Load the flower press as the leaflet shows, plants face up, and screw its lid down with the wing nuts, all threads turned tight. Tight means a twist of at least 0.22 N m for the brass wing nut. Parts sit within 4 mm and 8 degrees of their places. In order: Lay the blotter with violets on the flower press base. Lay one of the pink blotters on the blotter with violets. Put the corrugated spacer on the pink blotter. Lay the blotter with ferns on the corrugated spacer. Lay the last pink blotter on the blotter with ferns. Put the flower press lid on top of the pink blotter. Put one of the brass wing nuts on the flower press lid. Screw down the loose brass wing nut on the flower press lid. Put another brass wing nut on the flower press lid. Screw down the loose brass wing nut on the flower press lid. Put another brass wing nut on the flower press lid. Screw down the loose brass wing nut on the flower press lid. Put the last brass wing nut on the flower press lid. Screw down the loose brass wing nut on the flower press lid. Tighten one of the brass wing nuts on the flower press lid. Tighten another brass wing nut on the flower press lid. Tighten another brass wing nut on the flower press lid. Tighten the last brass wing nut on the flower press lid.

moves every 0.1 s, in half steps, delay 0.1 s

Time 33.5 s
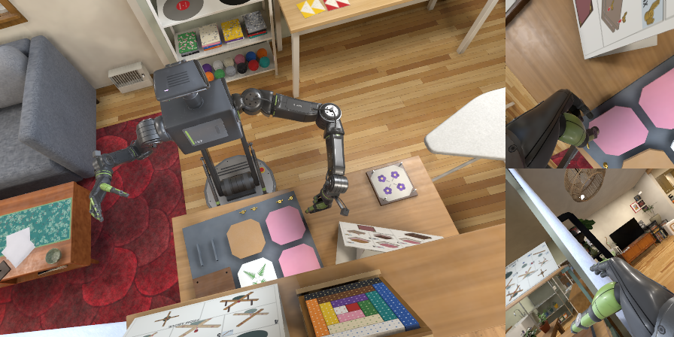C565 R331750334578508439444467424096t515488623i521606624m504606625r487607622l472604602e313816428 L517817339420554475449416484007t515469624i515436625m506457574r490460566l479461559e540766424

L480546491499500506500
L485540494
L487534495
L484526495
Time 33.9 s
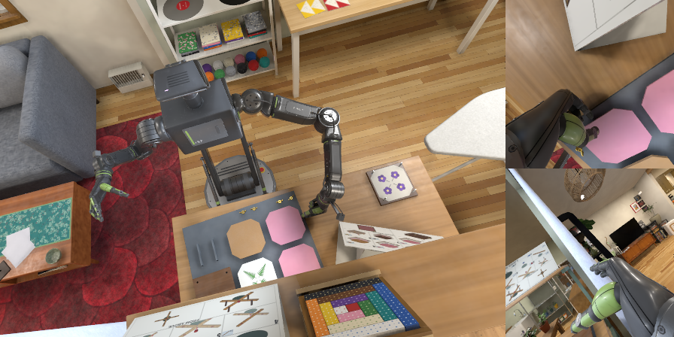C565 R331750334578508439444467424096t515488623i521606624m504606625r487607622l472604602e313816428 L512827337417550474452413485007t515469624i515436625m506457574r490460566l479461559e539771423

L480516495
L475506495
L473500494
L474498492
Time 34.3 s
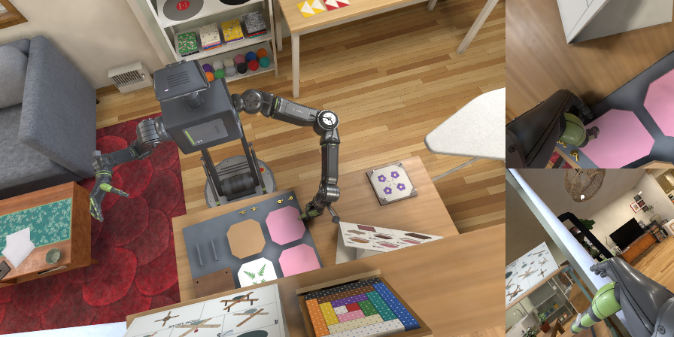C565 R331750334578508439444467424096t515488623i521606624m504606625r487607622l472604602e313816428 L507831336417550474452414485007t515469624i515436625m506457574r490460566l479461559e538773420

L476498493
L484498495
hold
hold
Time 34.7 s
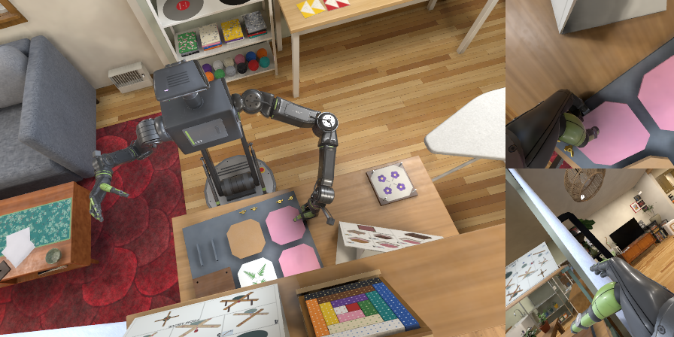C565 R331750334578508439444467424096t515488623i521606624m504606625r487607622l472604602e313816428 L503831334418550474452414485007t515469624i515436625m506457574r490460566l479461559e537773419

Lt500495500i501505500
hold
Li500505500
Lt500496500i500505500
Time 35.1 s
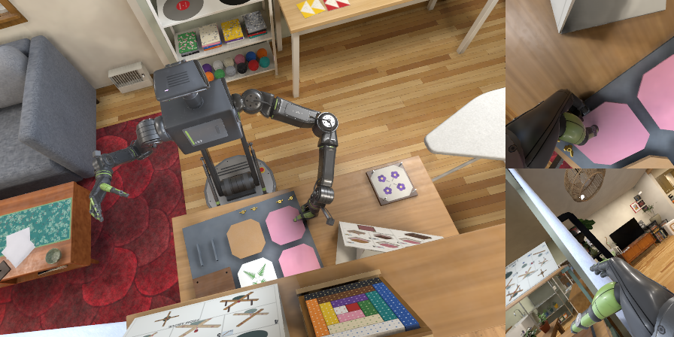C565 R331750334578508439444467424096t515488623i521606624m504606625r487607622l472604602e313816428 L503831334417550474452414485001t515465624i516440626m506457574r490460566l479461559e537773419

Lt500496500i500505500
Lt500496500i501506500
Lt500498499i501503499
Lt501492497i502509497m500500498r500500499l500500499
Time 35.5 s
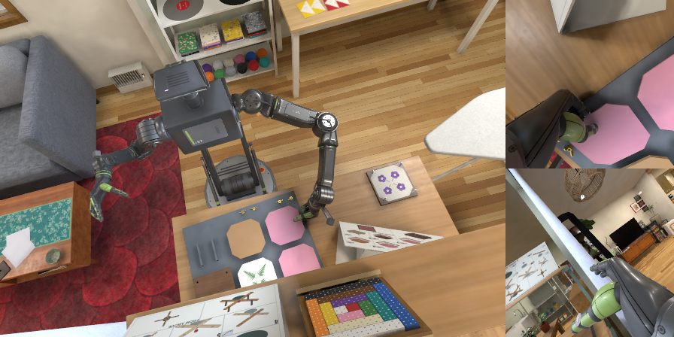C565 R331750334578508439444467424096t515488623i521606624m504606625r487607622l472604602e313816428 L503831334417550474452413485000t515464625i516445626m506457574r490460566l479461559e537773419

Lt501485494i502513494m500500497r500500497l501500497
Lt501483494i502513494m500500497
Lm500500497r500500497l501499497
Lt502484494m500500497r500500497l501500498
Lm500500497l500500498
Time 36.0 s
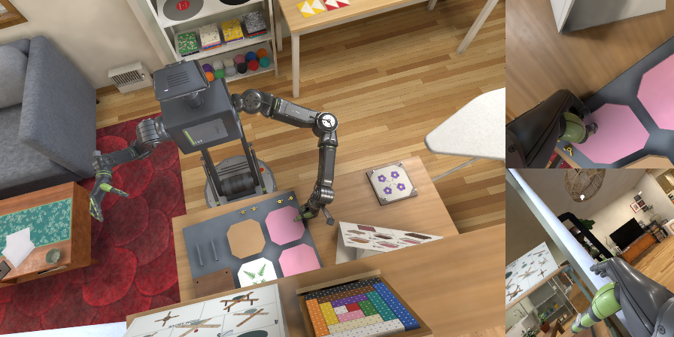C565 R331750334578508439444467424096t515488623i521606624m504606625r487607622l472604602e313816428 L503831334417550474452413485000t515461624i517447624m506457570r491460562l479460556e537773419

Lm500500497r500500497l500500498
hold
L502496501m500500497r500499497l500499498
L502488501
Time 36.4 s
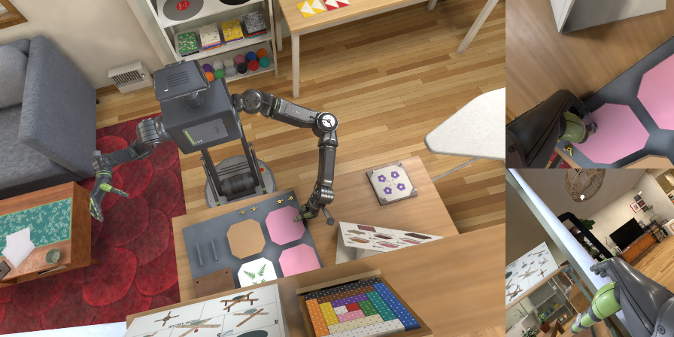C565 R331750334578508439444467424096t515488623i521606624m504606625r487607622l472604602e313816428 L503831334417550474452413485000t515461624i517447625m507457567r491460559l479460553e537773419

L500476500m500500497r499499498l500499498
L499468502
L500462500
L500448500m500499499r500498499l500499499
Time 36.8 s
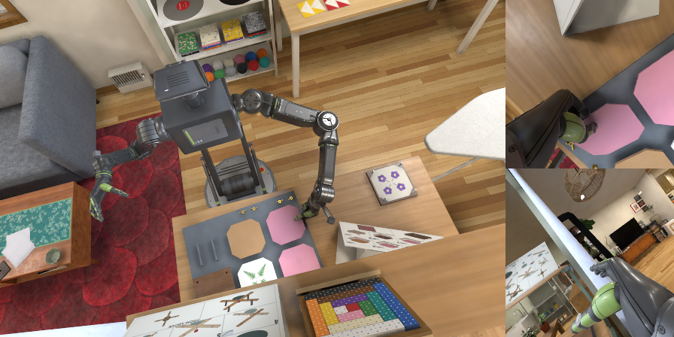C565 R331750334578508439444467424096t515488623i521606624m504606625r487607622l472604602e313816428 L504825334417550474452414485000t515460624i517447624m507456564r490459557l478459551e538771420

L499432502
L503418506
L508412514499498502500
L520428530500488500500
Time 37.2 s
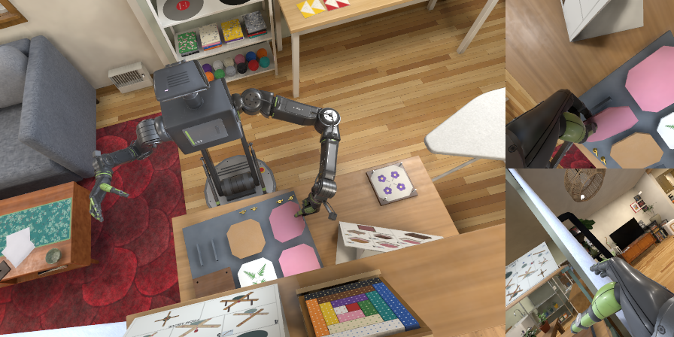C565 R331750334578508439444467424096t515488623i521606624m504606625r487607622l472604602e313816428 L504811335418550474452414485000t515460624i517448624m507456563r490457556l478458551e539768420

L530452547500476500500
L542476563500468500500
L548490574499464502500
L552496578499462502500
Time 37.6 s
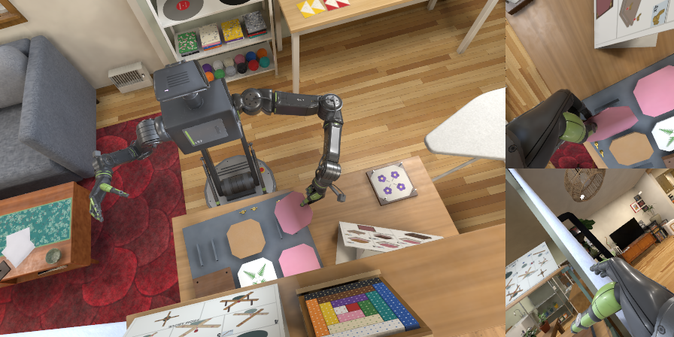C565 R331750334579508439444467424096t515488623i521606624m504606625r487607622l472604602e313816428 L512802345424551459456414476000t515460624i517448624m507456563r490457556l478458551e542761433

L553498577500462500500
L558498575500462500500
L567498573500464500500
L575498566500466500500
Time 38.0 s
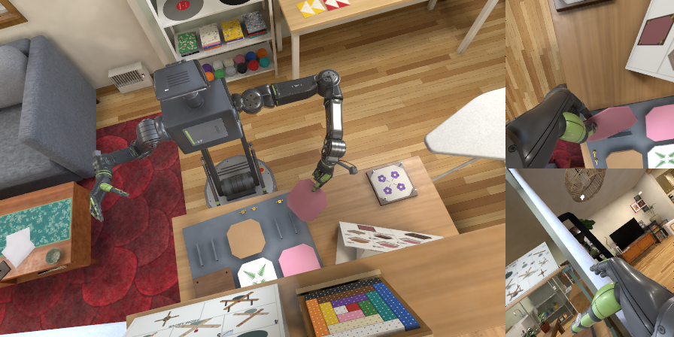C565 R331750335579508439444467424096t515488623i521606624m504606625r487607622l472604602e313816428 L525802361439550438465413465000t515460624i517448624m507455563r490457556l478458551e542752455

L582496558500464500500e479464561
L586498552502464501500e480476551
L585498544500466500500
L580500537500466500500
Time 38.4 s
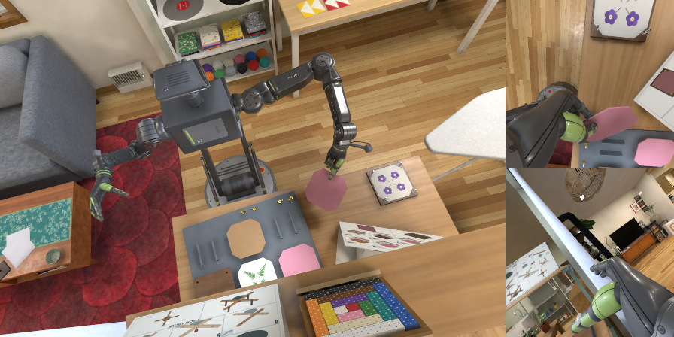C565 R331750335579508439444467424096t515488623i521606624m504606625r487607622l472604602e313816428 L544802373457550425476413456000t515460624i517448624m507455563r490457556l478458551e537744470

L579498531501464498500t503485494i502511496m500499499
L581498528501462498500
L585496526500462500500
L587498525500462500500
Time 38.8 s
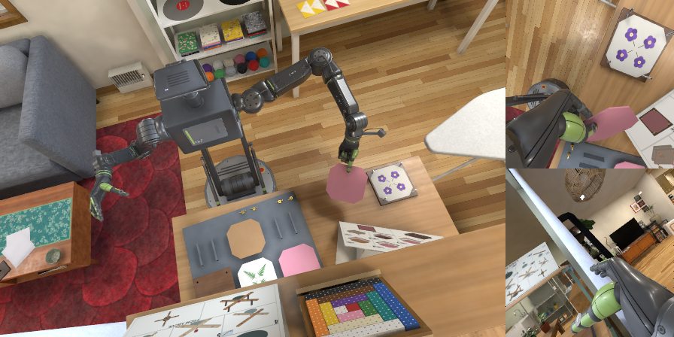C565 R331750335578508439444467424096t515488623i521606624m504606625r487607622l472604602e313816428 L565802381482550415490413451000t516460624i517448624m507455562r490457556l478458551e535740474

L593498523500462500500
L595498520500462500500
L594496517501464498500
L584498514501468498500
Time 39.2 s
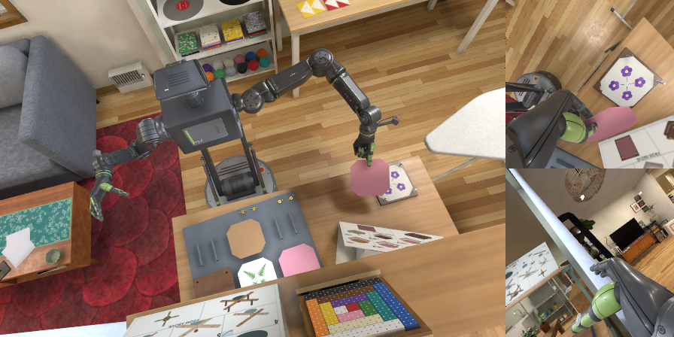C565 R331750335579508439444467424096t515488623i521606624m504606625r487607622l472604602e313816428 L584802385503550413503413450000t516460624i517448624m507455562r490457556l478458551e536741473

L569498512500474500500
L553496508500480500500
L536496505501486498500
L518498501501492498500
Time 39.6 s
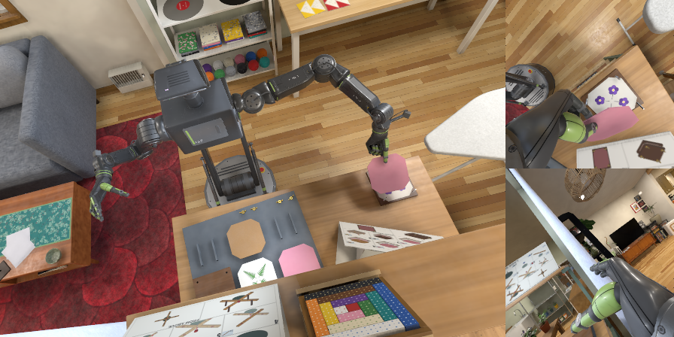C565 R332750335578508439444467424096t515488623i521606624m504606625r487607622l472604602e313816428 L600802388519550416512414451000t516460624i517448624m507455562r490457556l478458551e538744467

hold
hold
hold
L498498499498500499500
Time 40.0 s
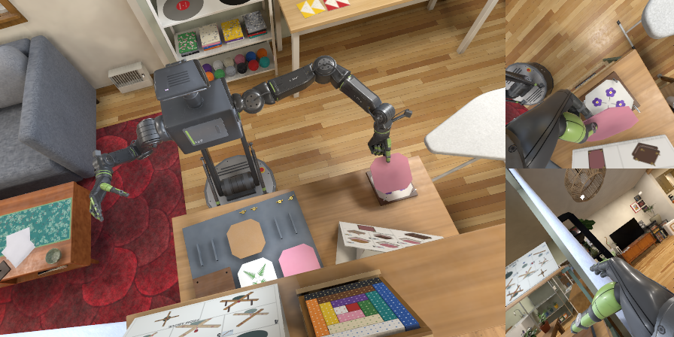C565 R331750335578508439444467424096t515488623i521606624m504606625r487607622l472604602e313816428 L601802388520551416512414451000t516460624i517448624m507455562r490457556l478458551e538744467

L501500498
L513510494500498500500
L527522490500496500500t504484494i501510496
L530532487
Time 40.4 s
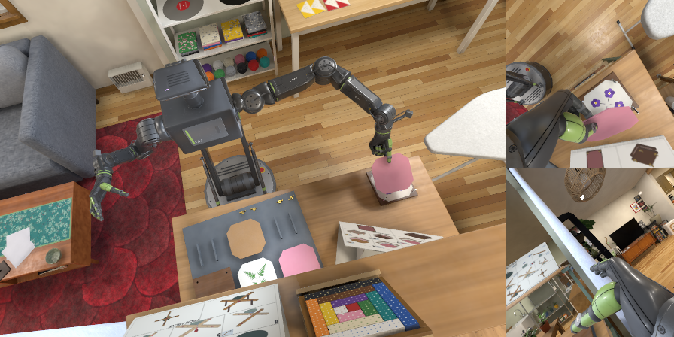C565 R331750335578508439444467424096t515488623i521606624m504606625r487607622l472604602e313816428 L603803387521550416513413452000t516460624i517448624m507455562r490457556l478458551e539745466

L527538490500496500500
L515540495
L504538498
L498538499
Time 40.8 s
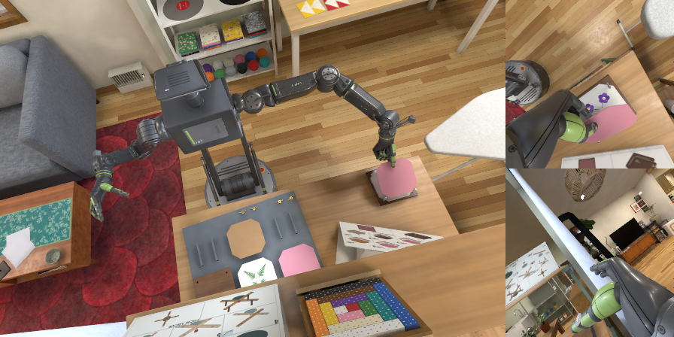C565 R332750335578508439444467424096t515488623i521606624m504606625r487607622l472604602e313816428 L608812386523550416514413452000t516460624i517448624m507455562r490457556l478458551e541750460

L498538499
L499536502
L498534503
L496530502
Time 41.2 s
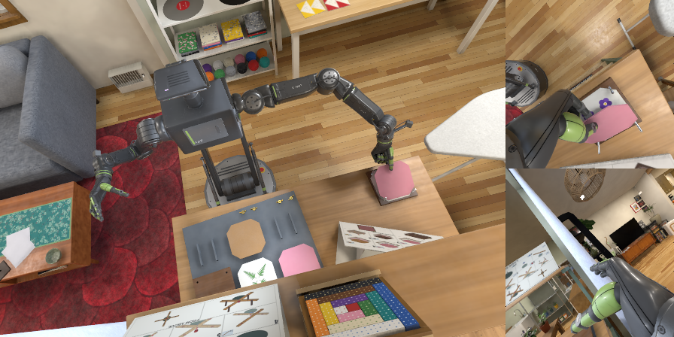C565 R331750335578508439444467424096t515488623i521606624m504606625r487607622l472604602e313816428 L608821386523550416514413452000t516460624i517448624m507455562r490457556l478458551e541752458

L496524502
L498522503
L498520503
L497518501
